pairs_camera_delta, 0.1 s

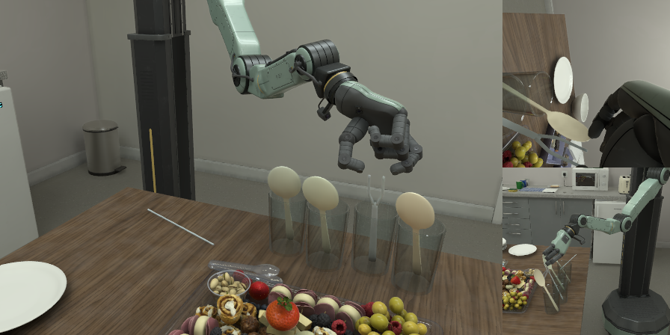R 209 9 725, -18 88 -45, 96 5 -28, 23, tips 22 27 129, 22 86 131, 8 52 89, -13 48 79. Camera 490, 1 -93 -36

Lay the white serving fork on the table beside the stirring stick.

position x=+1 y=+14 z=+3 rotation rx=-0.1 ry=+0.0 rz=-0.1 grip=-1 thumb thumb_x=+0 thumb_y=+0 thumb_z=+0 index index_x=+0 index_y=+0 index_z=+0 middle middle_x=+0 middle_y=+0 middle_z=+0 ring ring_x=+0 ring_y=+0 ring_z=+0
